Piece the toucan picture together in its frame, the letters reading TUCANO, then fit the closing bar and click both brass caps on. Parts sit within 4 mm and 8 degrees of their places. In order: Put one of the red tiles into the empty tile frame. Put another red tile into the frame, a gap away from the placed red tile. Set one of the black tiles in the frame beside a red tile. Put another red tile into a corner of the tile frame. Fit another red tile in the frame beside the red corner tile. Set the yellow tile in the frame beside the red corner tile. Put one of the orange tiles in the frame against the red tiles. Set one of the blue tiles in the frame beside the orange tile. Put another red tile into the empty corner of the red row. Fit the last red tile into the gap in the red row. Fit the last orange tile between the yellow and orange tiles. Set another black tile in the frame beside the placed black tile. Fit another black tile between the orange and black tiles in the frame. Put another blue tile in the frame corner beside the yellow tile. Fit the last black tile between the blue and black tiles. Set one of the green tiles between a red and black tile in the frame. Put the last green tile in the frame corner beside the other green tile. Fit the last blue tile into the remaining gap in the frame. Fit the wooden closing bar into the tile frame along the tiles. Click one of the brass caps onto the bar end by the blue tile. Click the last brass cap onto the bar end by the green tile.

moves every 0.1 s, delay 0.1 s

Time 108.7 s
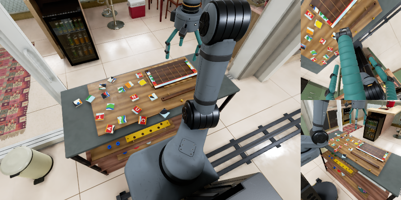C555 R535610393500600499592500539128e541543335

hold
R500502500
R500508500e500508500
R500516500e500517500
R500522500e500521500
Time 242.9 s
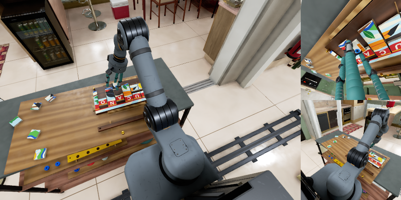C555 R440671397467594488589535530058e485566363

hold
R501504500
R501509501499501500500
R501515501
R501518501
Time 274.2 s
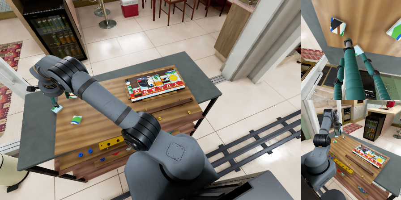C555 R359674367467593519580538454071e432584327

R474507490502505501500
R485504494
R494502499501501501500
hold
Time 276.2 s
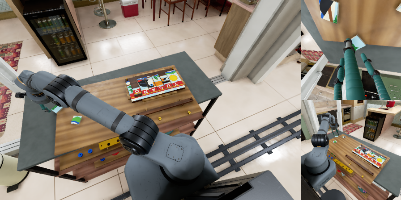C555 R351679364467592521578539451071e427594324

R500515499
R500511500
R500505500
hold
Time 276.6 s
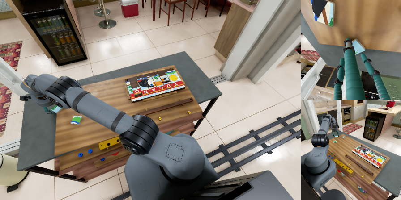C555 R351685364467592521578539451071e426597324

hold
R500500500499500500485
hold
R500500500500500500500
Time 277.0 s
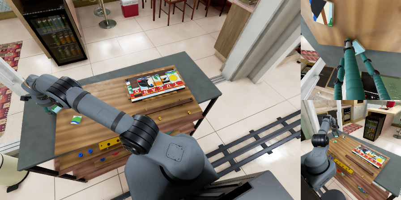C555 R351685364467592520578539451065e426597324

hold
hold
hold
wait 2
R500496500500500500492
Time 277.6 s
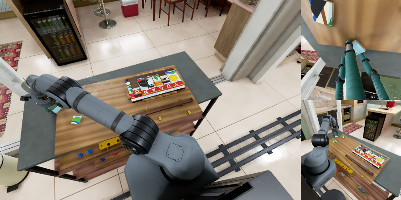C555 R351685364467592520578539451059e426597324

R501492501
R507485503500499500500
R515479506500497500500
R528476511500494499500
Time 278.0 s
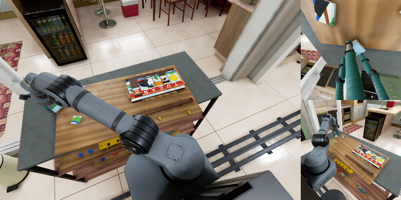C555 R353680364466592520579540452058e429589325

R538478515499492498500
R546485519498490498500
R550492521499489498500
R552497521499488498500
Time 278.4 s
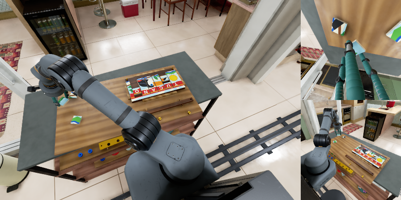C555 R370672372465592516585538463058e442574333

R553500520499488498500
R553501521499488498500
R553501521499488498500
R552501521498488498500
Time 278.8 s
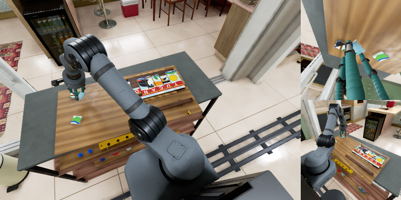C555 R394671381465593509591536479058e458567344

R552500521499488498500
R553500521499488498500
R553500521500489498500
R553501521500489498500
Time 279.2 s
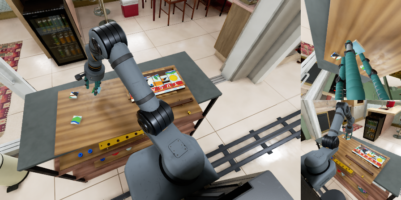C555 R417671390466594502594534495058e473564354

R552501520500488498500
R552501520500488498500
R553501521500488498500
R552502521500489498500
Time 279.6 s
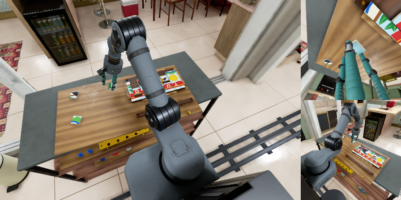C555 R440671399468595496594532512058e487565362

R551503520500489498500
R545503517500490498500
R537503514501492498500
R525503510501495499500
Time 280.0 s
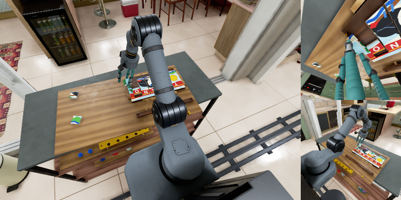C555 R461672408471595491592530527058e499567369

R513502506500497499500
R506501503
hold
hold
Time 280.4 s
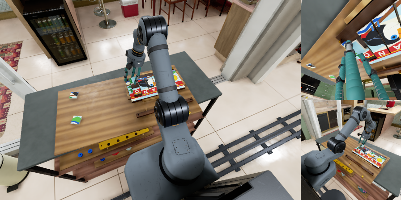C555 R467673410473596490591529531058e501569371

hold
R500503500
R501507501500501500500
R501512501
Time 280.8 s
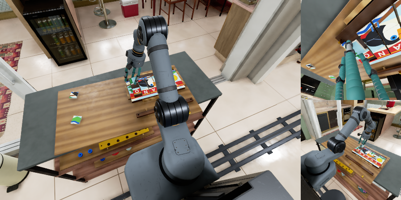C555 R467675410473596490591529530058e501569371

R501515500500501501500
R500513500
R500509501
R499504500
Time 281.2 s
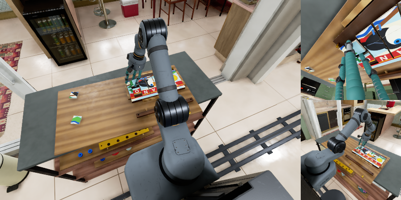C555 R467680410472595490591530529058e501572373

R498501499
R500501498499500504500
R503502497497500508500
R505501492497500507500
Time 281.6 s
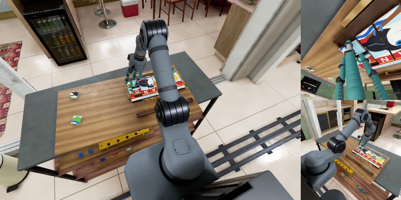C555 R467681410466593489589536529058e504573375

R506500488499500504500
R504500488
R503500491500500500510
R502500496500500500508
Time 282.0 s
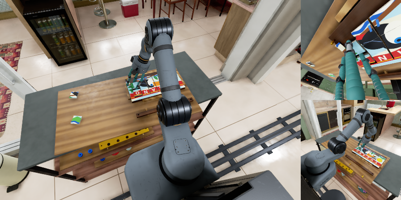C555 R469681405463592488588539528060e507571374

R501500499
hold
hold
hold
R499495501
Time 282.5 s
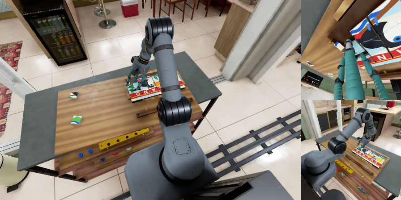C555 R469681405463592488587539528066e507570373

R498490501
R494486500
R487483498500501500505
R474483496499503501500
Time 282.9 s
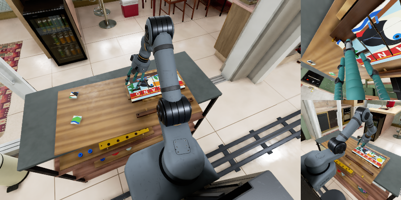C555 R467676405462592488588539528066e505567371

R462486494499503501500
R452492492499504501500
R446497491500505502500
R443499490500505503500
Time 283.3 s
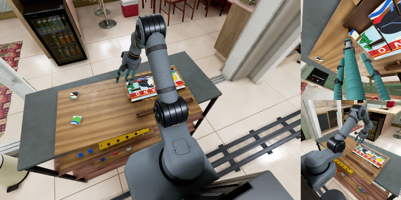C555 R450671402460591489588541522071e494566367

R443500490500505503500
R443500491500506502500
R442499491500506502500
R442499490500505503500
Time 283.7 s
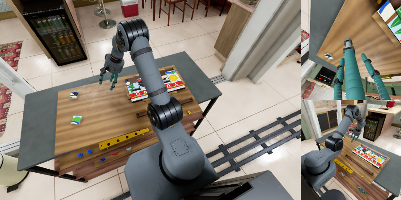C555 R424671398457590492589544515071e478569362

R442499490500505503500
R443500491500506503500
R443501491501506503500
R443503492501505503500
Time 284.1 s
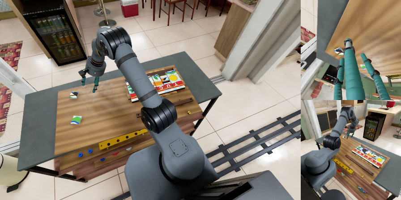C555 R399671393454588495588547507071e464575357

R444506492500505503500
R451509493500505502500
R460509494501504502500
R473506497501503502500
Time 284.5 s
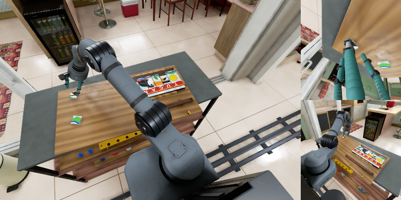C555 R376674389451587498587549501071e450587353

R485504499
R494502501501501501500
hold
hold
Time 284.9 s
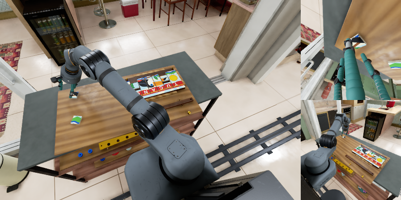C555 R370676388450587500587550499071e448590351

R501506501
R501512502
R500517501
R500519500500500501485
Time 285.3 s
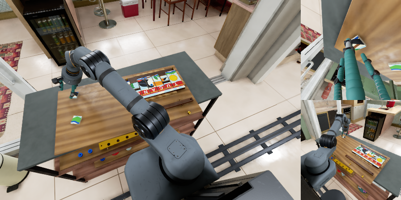C555 R370679389450587500587550499071e447592352

R500513500
R500505500
hold
hold
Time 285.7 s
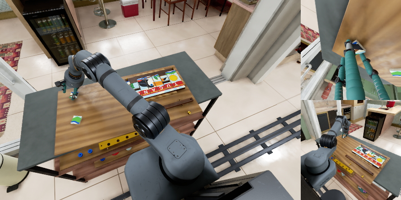C555 R370684388449586500586551499060e447594353

hold
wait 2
R500497500500500500492
R501492501
R507484503
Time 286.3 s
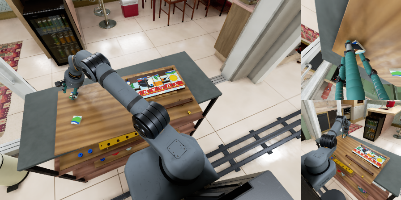C555 R370683388449586500586551499059e447593353

R516478506500499499500
R528477509500497499500
R538479513500496498500
R547485516499495498500
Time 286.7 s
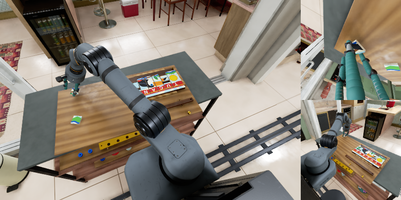C555 R379674392450587500587550502058e455583355

R552492518499494498500
R554498519499494498500
R554500518500495498500
R554500518500495498500
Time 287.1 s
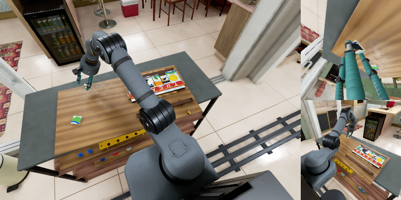C555 R401671400452588496587548509058e470577362

R554500518500494497500
R555501519500494497500
R555501519500495498500
R554501519500495498500
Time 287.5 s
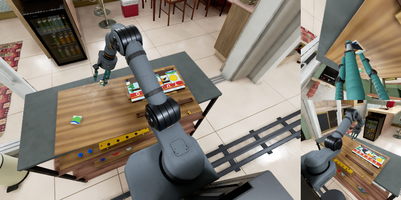C555 R425671408456589492588545517058e484575369

R553500518500494498500
R552501518500495498500
R552503518500495498500
R546504516500495498500
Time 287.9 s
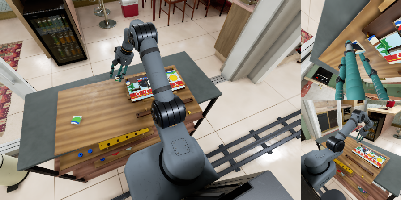C555 R449671416458590489587543524058e498577375

R537503513500496499500
R525502508500498499500
R514501505500499499500
R506501502
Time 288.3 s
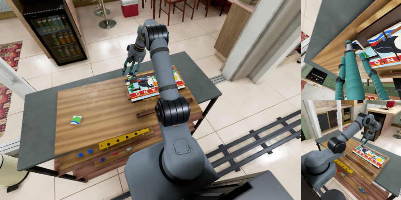C555 R463672421460591487586542528058e505580379

hold
hold
hold
R499503501
R499507501
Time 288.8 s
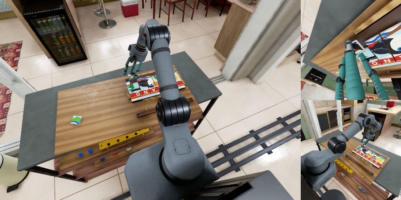C555 R464673421461591487586541528058e505580379

R499512501501500500500
R500515501
R500513500
R500509500
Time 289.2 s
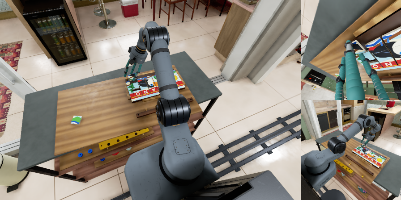C555 R464678422461591487586541529058e505583380

R499504500
R498502499500500501500
R500501498498500505500
R503501497497500508500
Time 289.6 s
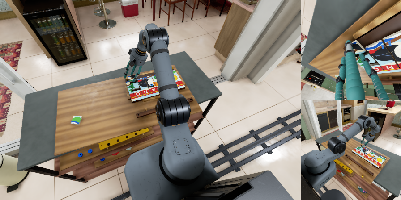C555 R464680422460591487586542529058e506584381

R504501494498500507500
R505500490499500504500
R504499490
R503500493500500500510
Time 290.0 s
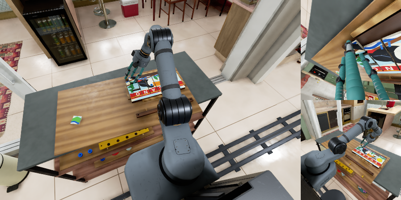C555 R465680418452586485582551527058e510583381

R502500496499500500508
R501500499
hold
hold
